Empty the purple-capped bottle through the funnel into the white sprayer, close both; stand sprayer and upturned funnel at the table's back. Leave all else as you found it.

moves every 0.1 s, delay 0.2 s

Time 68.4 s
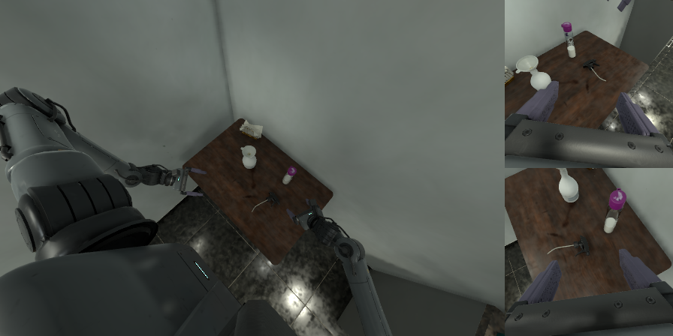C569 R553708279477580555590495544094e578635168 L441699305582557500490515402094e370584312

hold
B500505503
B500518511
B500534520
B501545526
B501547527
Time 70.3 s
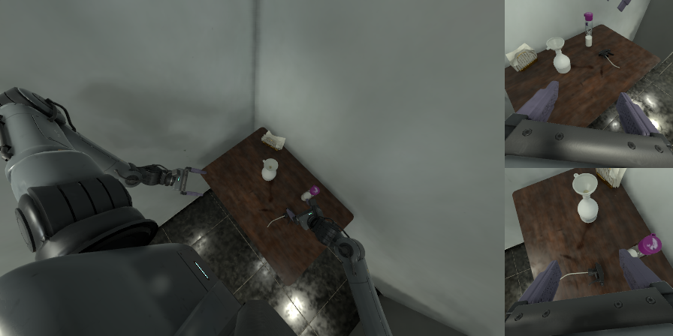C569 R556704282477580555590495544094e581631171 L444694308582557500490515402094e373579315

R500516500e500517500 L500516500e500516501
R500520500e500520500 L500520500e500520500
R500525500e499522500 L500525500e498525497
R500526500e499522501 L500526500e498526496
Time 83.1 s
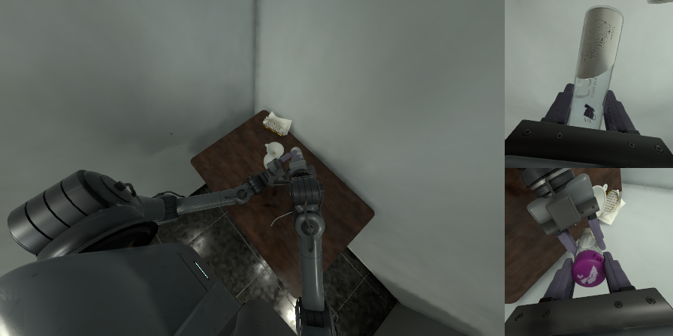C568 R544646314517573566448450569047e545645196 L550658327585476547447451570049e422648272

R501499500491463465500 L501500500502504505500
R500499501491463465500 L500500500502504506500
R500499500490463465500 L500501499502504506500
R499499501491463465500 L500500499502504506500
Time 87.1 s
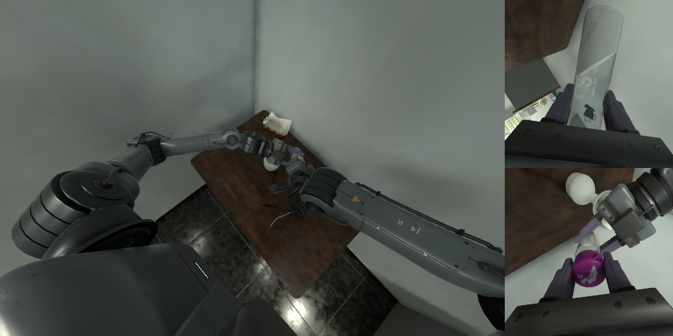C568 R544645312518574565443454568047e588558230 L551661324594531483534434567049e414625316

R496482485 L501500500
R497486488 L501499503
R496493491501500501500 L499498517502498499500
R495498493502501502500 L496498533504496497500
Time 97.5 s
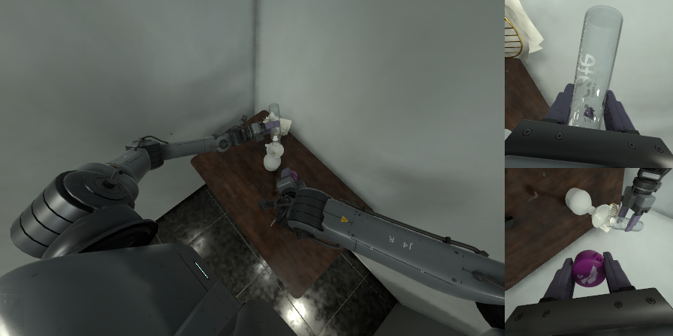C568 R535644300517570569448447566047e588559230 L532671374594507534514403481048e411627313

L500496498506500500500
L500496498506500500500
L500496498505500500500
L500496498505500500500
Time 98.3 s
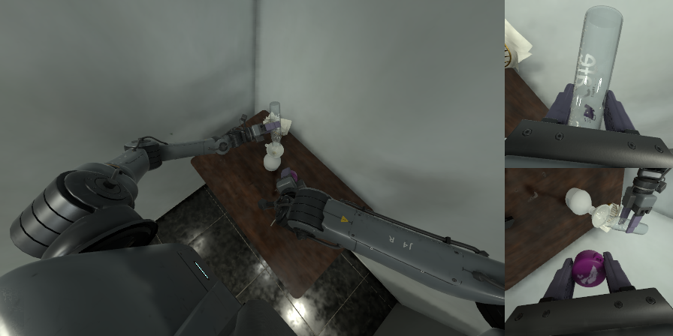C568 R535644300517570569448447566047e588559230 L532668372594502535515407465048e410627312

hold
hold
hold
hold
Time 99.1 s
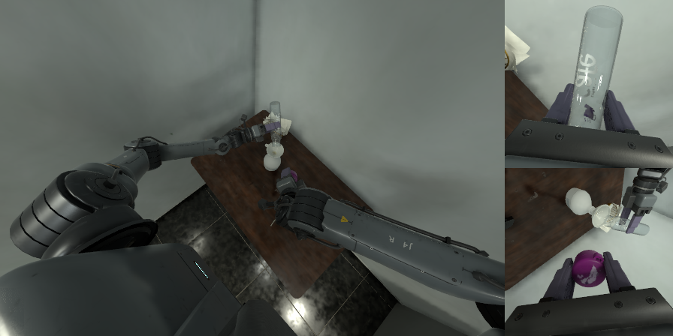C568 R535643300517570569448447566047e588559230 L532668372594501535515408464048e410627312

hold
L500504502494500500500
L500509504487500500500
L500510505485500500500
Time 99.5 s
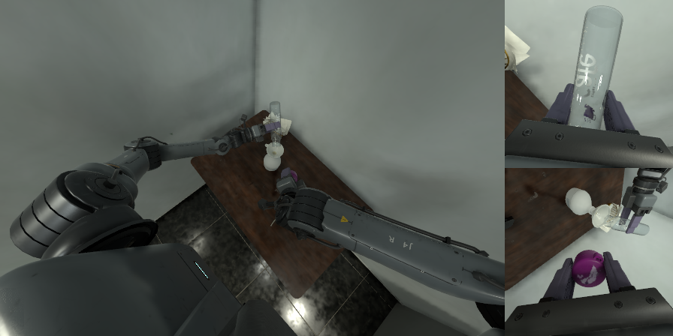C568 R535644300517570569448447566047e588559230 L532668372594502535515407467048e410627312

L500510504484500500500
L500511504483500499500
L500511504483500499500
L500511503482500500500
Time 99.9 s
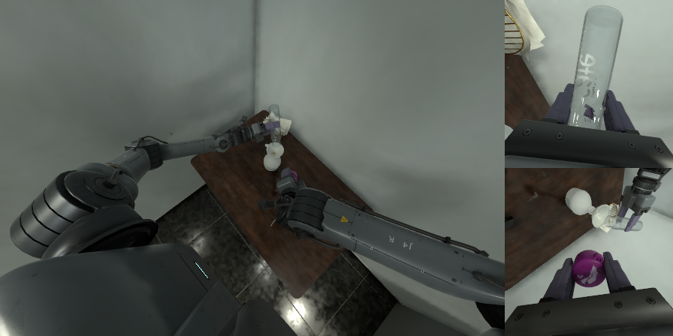C568 R535643300517570569448447566047e588559230 L532673374594510533514401491048e412627313

L500510502482500500500
L500509502482500500500
L501508502481500499500
L500505504480500499500
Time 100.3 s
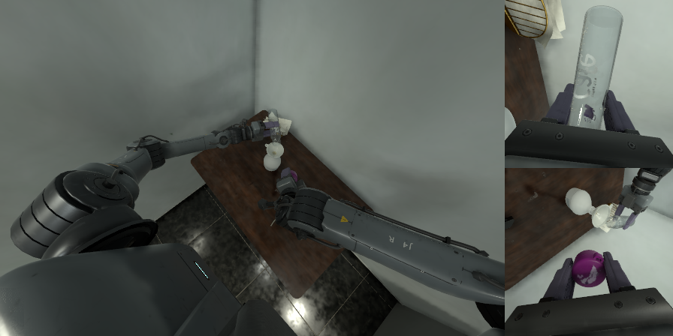C568 R535644300517570569448447566047e588559230 L532678375594518530513403518048e413627313

R501500500 L500502506480500500500
R502500502501501499500 L501498505480501500500
R504500504502502497500 L504493500480502500500
R504500505502503496500 L511482488483505500500
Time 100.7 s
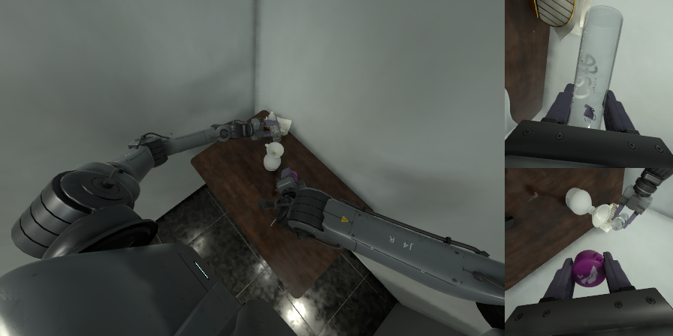C568 R535643300517569570448446566047e588559230 L532679377594525522512413547048e415625316

R504500505503503495500 L518474475486508499500
R505499505502502495500 L521473467490509499500
R505499505502502495500 L520477462493508500500
R505499505502502495500 L519482457496508501500
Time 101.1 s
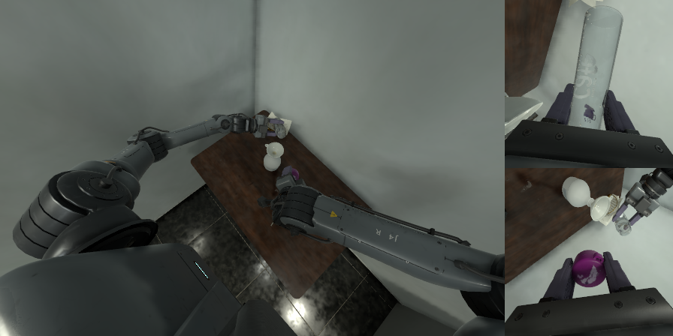C568 R537643303525566571447448566047e584560234 L539669368596528507517425564048e415623319

R504499504502502495500 L518486455497508501500
R504499504501502495500 L516490454497508500500
R504498504501502495500 L514492452497507500500
R504498504501502495500 L510495451497506502500e498502497
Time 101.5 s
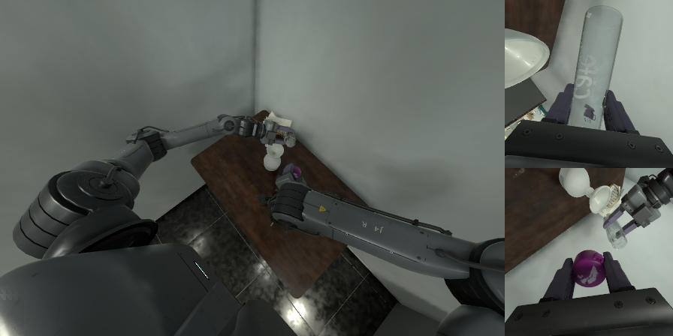C568 R539643305531562572445450567047e580561238 L547663348596529494525429565048e415623318

R504498503501502495500e488496509 L508496453497506502500e498502498
R504497504501502495500e485493510 L505498461498505501500
R503497503501502496500e485492510 L504499470498504501500
R502498502501501497500 L502500483
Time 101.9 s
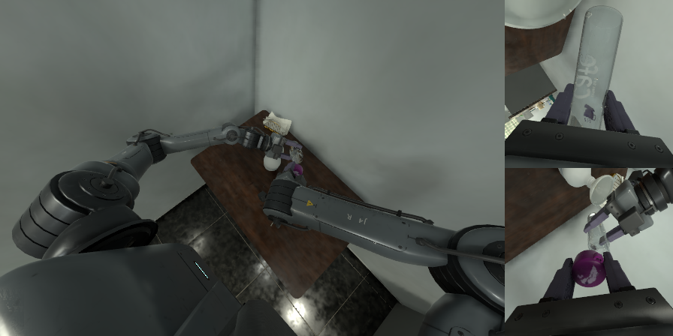C568 R541642306538558572443453567047e575559242 L550661328594531485532432566048e414624316

R501499501
hold
hold
hold
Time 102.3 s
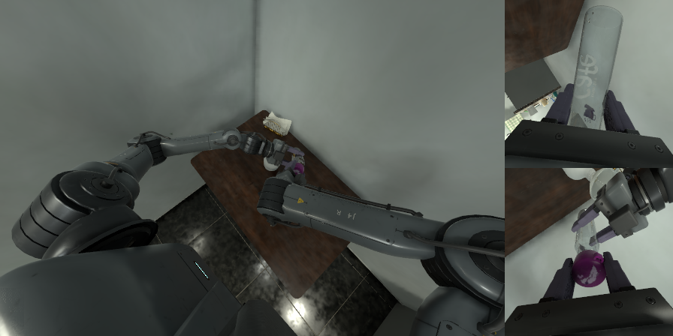C568 R541641307540556572442454567047e572558244 L551661324594531483534433566048e414625316

hold
hold
hold
hold
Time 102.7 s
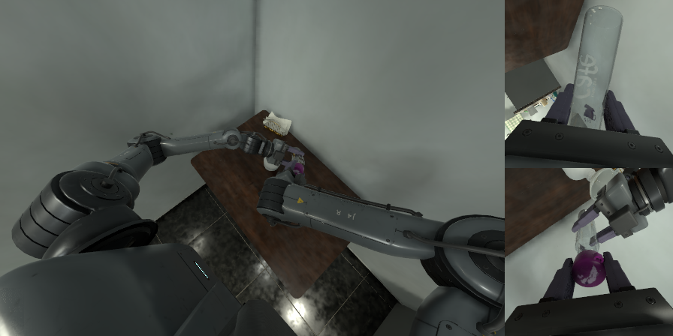C568 R541641307540556572442454567047e572558244 L551661324594531483534433566048e414625316

hold
hold
hold
hold
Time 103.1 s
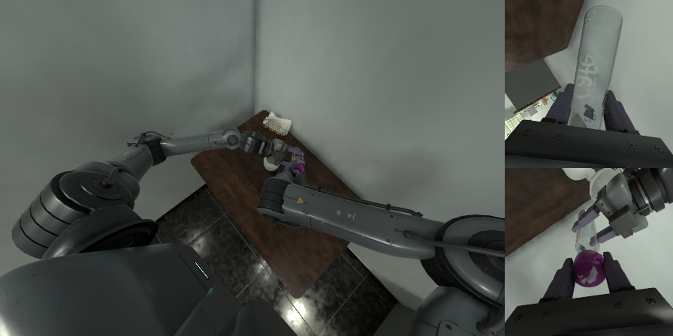C568 R541641307540556572442454567047e572558244 L551661324594531483534433566048e414625316

hold
hold
hold
hold
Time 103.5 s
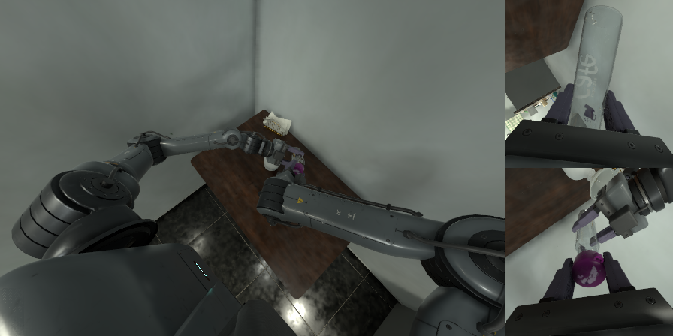C568 R541641307540556572442454567047e572558244 L551661324594531483534433566048e414625316

hold
hold
hold
hold
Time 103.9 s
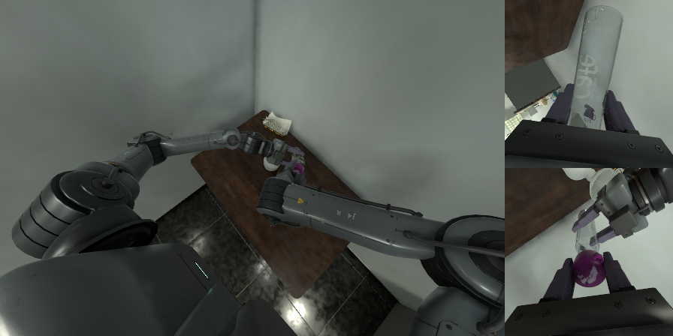C568 R541641307540556572442454567047e572558244 L551661324594531483534433566048e414625316

hold
hold
hold
R501502502e499496499
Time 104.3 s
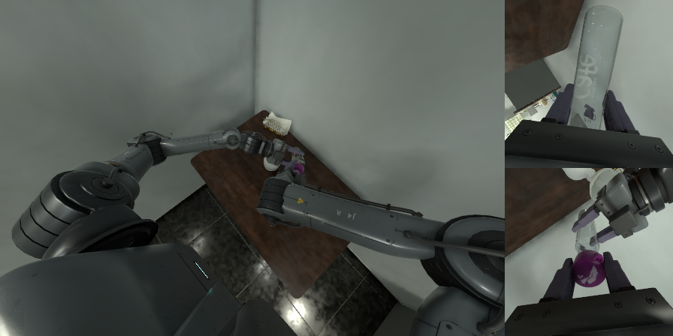C568 R541641307540556572442454567047e572558244 L551661324594531483534433566048e414625316

R502504504e496494502
R502505505e495493502
R502504504e496494502
R502502502e498496501
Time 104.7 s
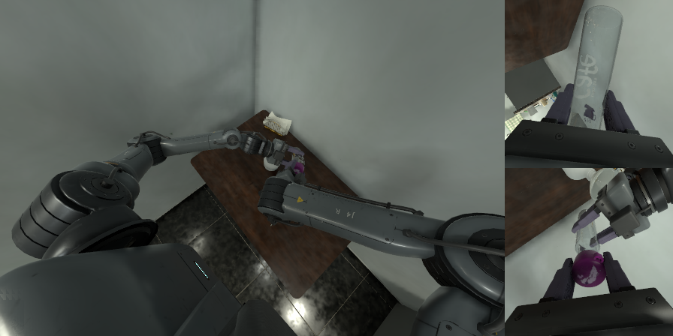C568 R542642308540556573442454567047e571556245 L551661324594531483534433566048e414625316

R502501501e500498500
R502500502
R503499502
R504498502
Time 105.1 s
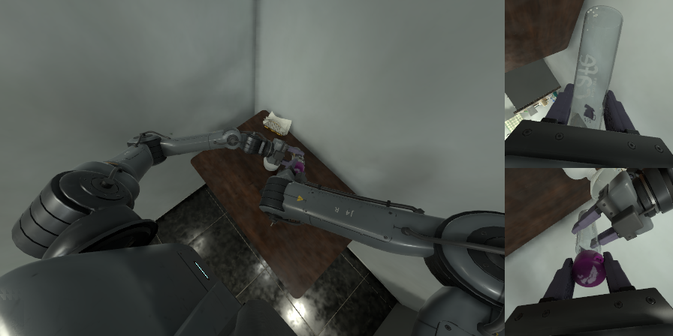C568 R543643309540556572442454567047e570555245 L551661324594531483534433566048e414625316

R504498502
R503498502500500501500
R503499502499499501500 L499500499
R503500502496497504500
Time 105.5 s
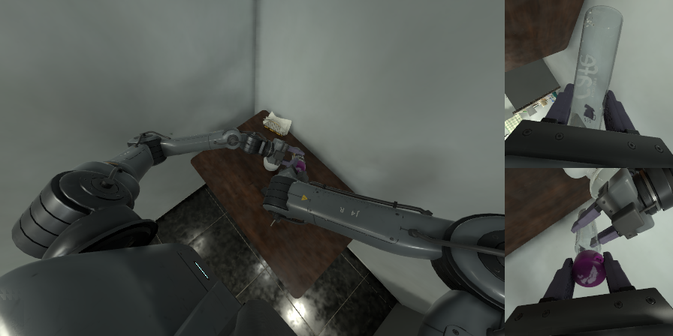C568 R544643310539557572443454568047e572554243 L551661324594531484534433567048e414625316

R503500501493495508500
R503500501492494509500
R502500501493494508500
R500501502495495506500
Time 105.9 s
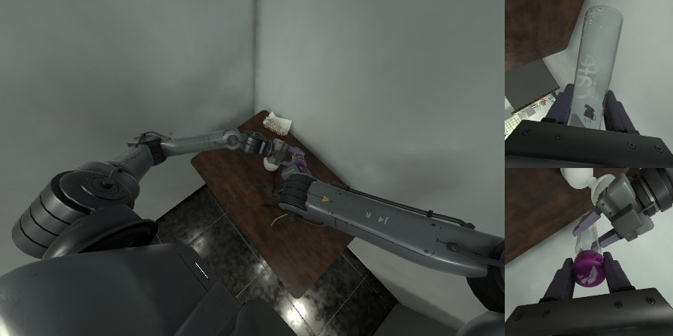C568 R544643310527567569443454568047e580549236 L552661324594532484534434567048e414625316

R500502503497497505500
hold
hold
R501500501500500500500
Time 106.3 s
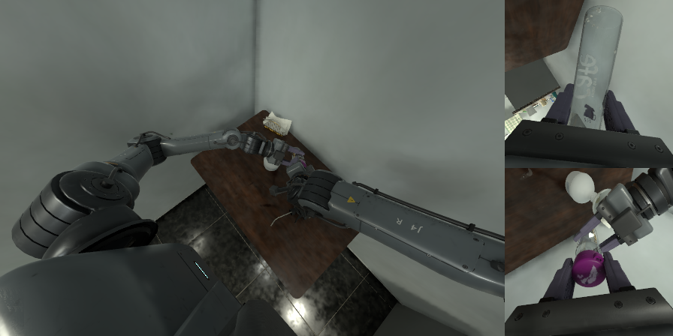C568 R544644311519573566443454567047e584548232 L551661324594531484534433566048e414625316

hold
hold
hold
hold
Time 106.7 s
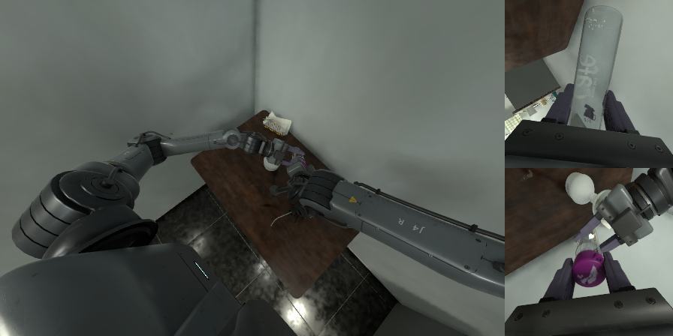C568 R544644311518573566443454567047e584548232 L551661324594531484534433566048e414625316

hold
hold
hold
hold
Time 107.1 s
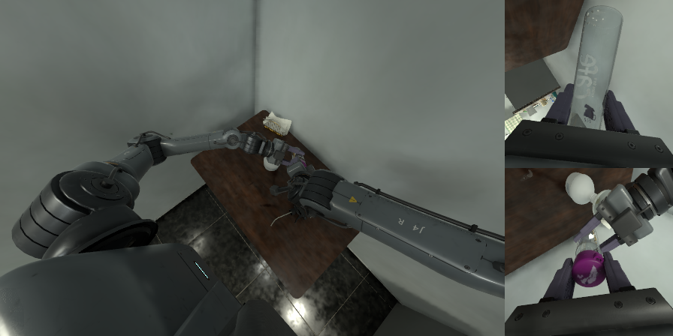C568 R544644311518573566443454567047e584548232 L551661324594531484534433566048e414625316

hold
hold
hold
hold
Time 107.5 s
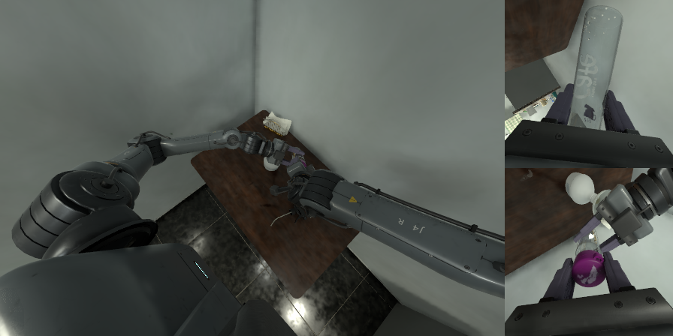C568 R544644311518573566443454567047e584548232 L551661324594531484534433566048e414625316

hold
hold
hold
hold
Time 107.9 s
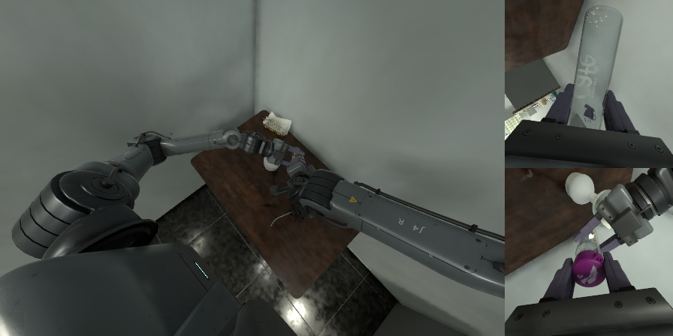C568 R544644311518573566443454567047e584548232 L551661324594531484534433566048e414625316

hold
hold
hold
hold
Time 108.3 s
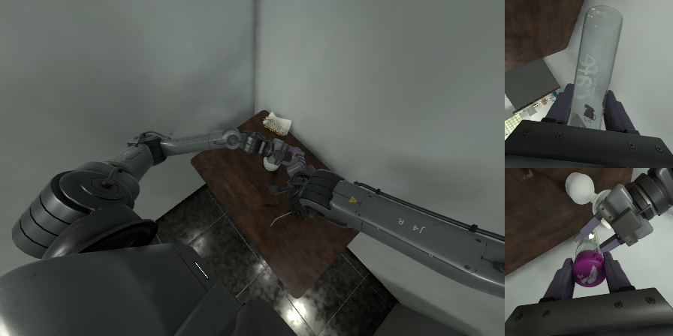C568 R544644311518573566443454567047e584548232 L551661324594531484534433566048e414625316

hold
hold
hold
hold
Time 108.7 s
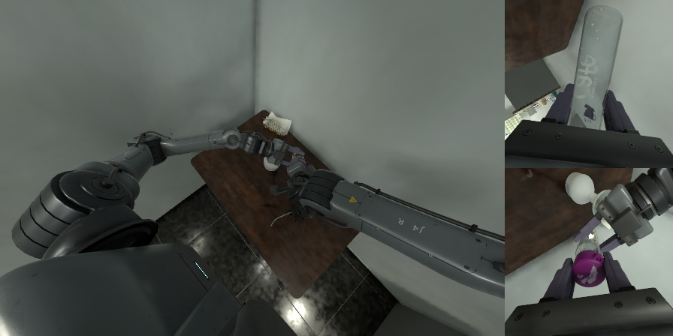C568 R544644311518573566443454567047e584548232 L551661324594531484534433566048e414625316

hold
hold
hold
hold
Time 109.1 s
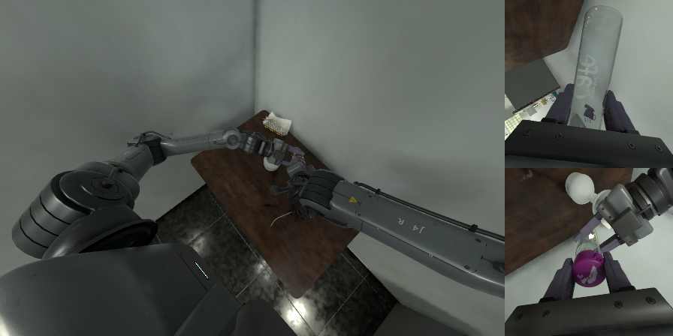C568 R544644311518573566443454567047e584548232 L551661324594531484534433566048e414625316

hold
hold
hold
hold
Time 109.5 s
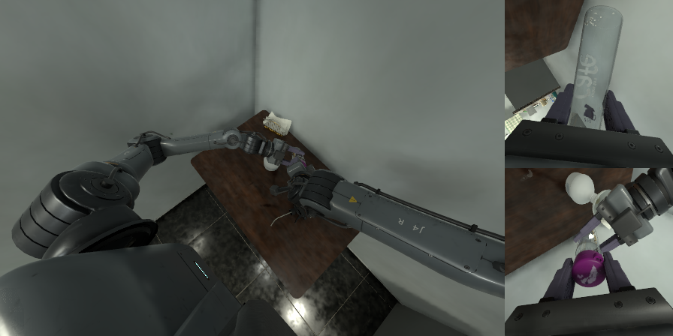C568 R544644311518573566443454567047e584548232 L551661324594531484534433566048e414625316

hold
hold
hold
hold
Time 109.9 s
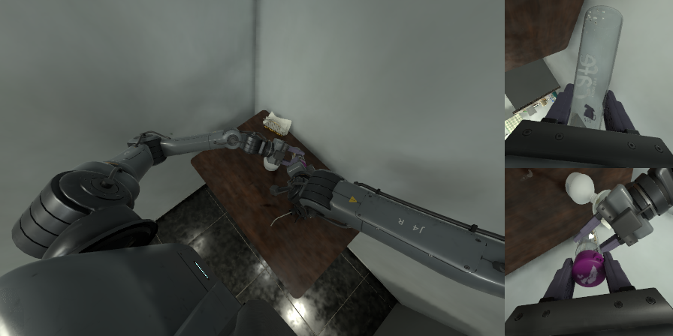C568 R544644311518573566443454567047e584548232 L551661324594531484534433566048e414625316

hold
hold
hold
hold
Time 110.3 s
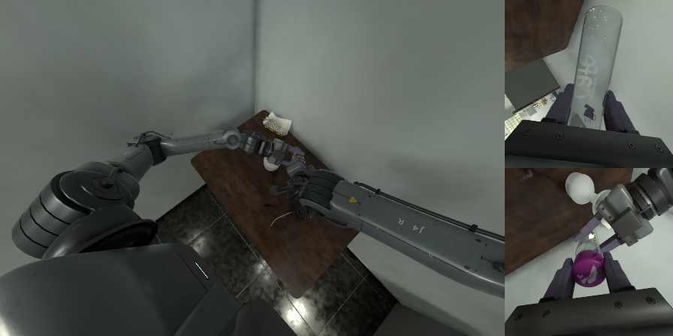C568 R544644311518573566443454567047e584548232 L551661324594531484534433566048e414625316

hold
hold
hold
hold
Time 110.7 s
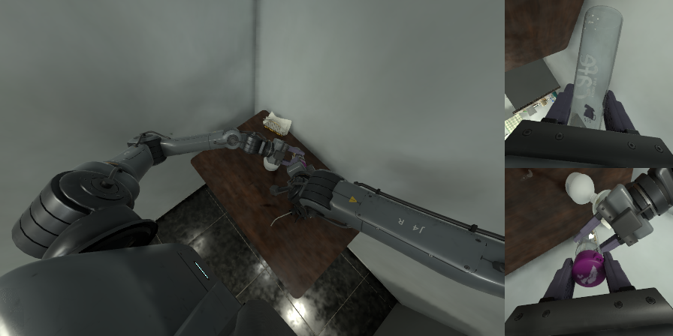C568 R544644311518573566443454567047e584548232 L551661324594531484534433566048e414625316

hold
hold
R501504504
R501507507500501501500
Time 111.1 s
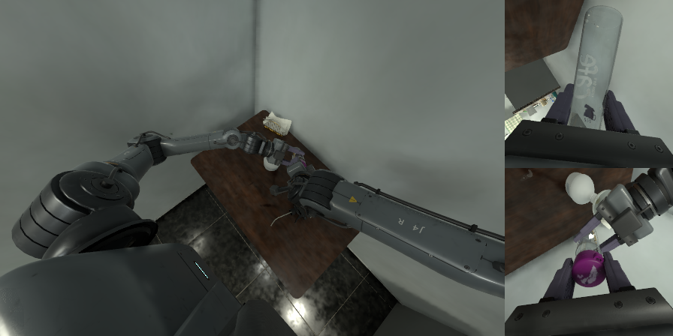C568 R544644311518573566443454567047e584548232 L551661324594531484534433566048e414625316

R500506506501507506500
R500503504504514513500
R501501502506525522500 L500500500500497498500
R501500501508533529500 L501499499499495496500
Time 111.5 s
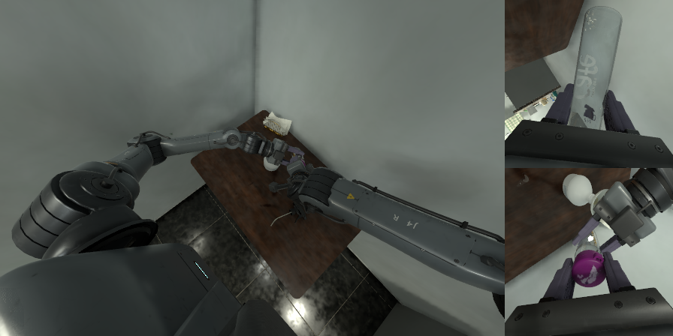C568 R544646313517573566455447572047e585552232 L551661324593531483534433566048e414625316

R501501500509537532500 L500499499499495495500
R501501501510538534500 L500499499500495495500
R501501501510538534500 L501498500500494494500
R501501501509538534500 L501498500499495494500
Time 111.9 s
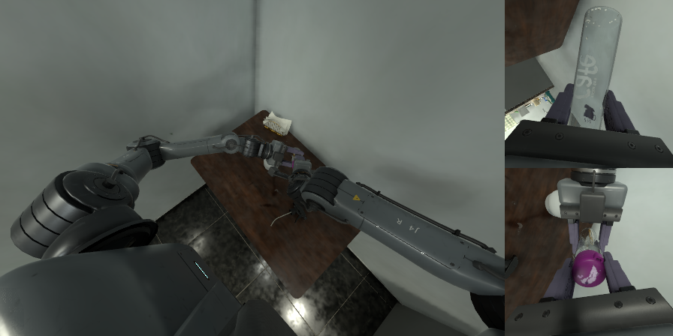C568 R544646313518573566524432570047e590564228 L551661325596526490525433570048e412627312

R500501501509538534500 L500498500499495494500
R499501501510538534500 L500498500499495494500
R500501500510538534500 L500498499499495494500
R500501500510537534500 L501498500499495494500
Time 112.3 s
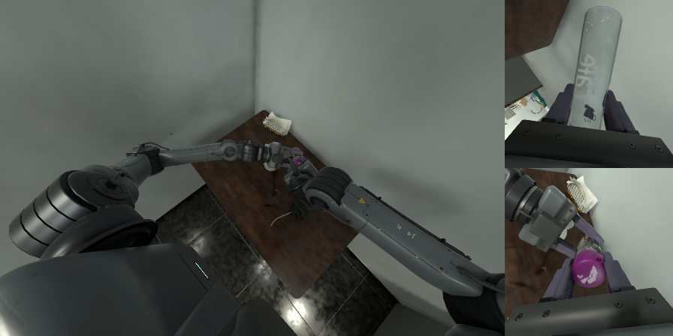C568 R544646313518573565584454528047e592578224 L551661325598518498514432572048e411631307

R500501501510537534500 L501498500498495494500
R499501501510538534500 L500498500498495494500
R499501501510538535500 L500498500498495494500
R499501501510537534500 L501498500498494495500
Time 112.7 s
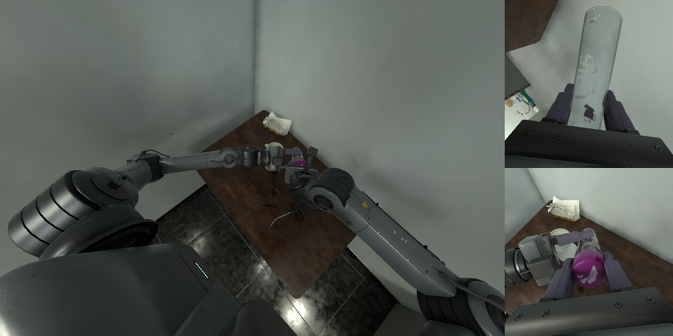C568 R545646313519574565595502470047e591591220 L551660325599510505503433574048e410634302

R499501500510537534500 L501498500498494495500
R498501501511537534500 L501498500498495495500
R498501501511538534500 L501498500498495495500
R498500501510538534500 L501498500498494494500
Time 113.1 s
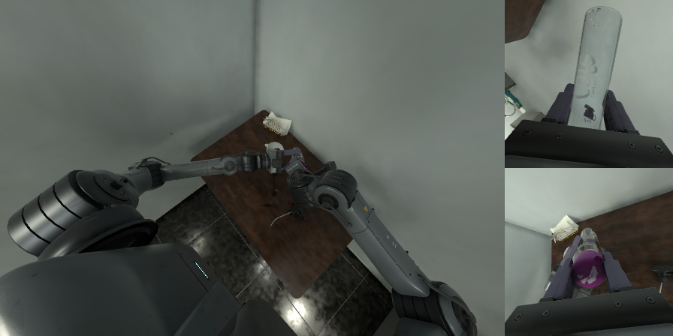C568 R545647313518574565551549430047e587605216 L551660325599503514492434575048e411637297

R498500501510537534500 L501498500498494495500
R499500501511537534500 L501498500498494495500
R499500502511538534500 L501499500498494495500
R498501502510538534500e476529490 L501499499498495495500
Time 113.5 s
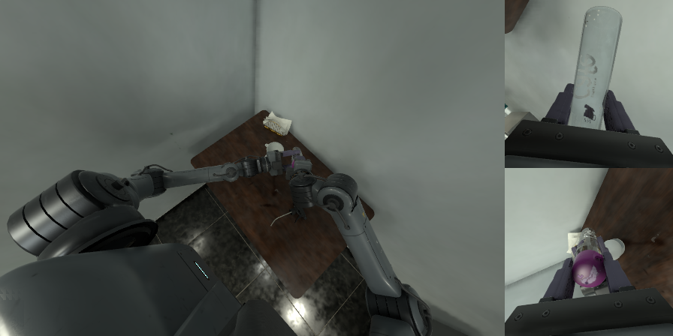C568 R545647313518574565477567430047e579619212 L551659326597496522480437575048e412641291

R498500502510538533500 L500499499498495496500
R499499502510537533500 L501498499498494496500
R499500501510538534500 L500499499498494495500
R500500501510538534500 L500499499499494495500
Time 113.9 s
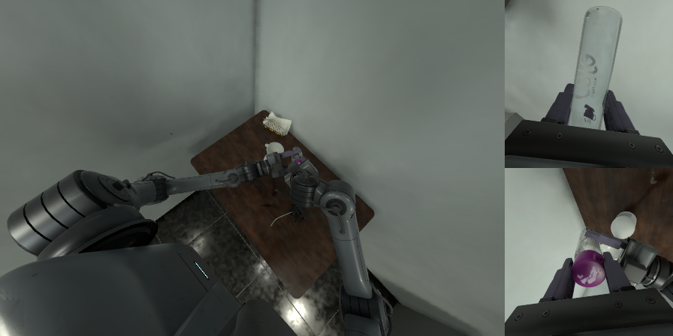C568 R545647313518574565416546470047e566632207 L551659326595489530470441575048e414643285

R500499501510538533500 L500498499499494495500
R501499501510538533500 L501498499499494495500
R500500501510539534500 L500499500499494495500
R500500502510538533500 L499499500499494495500
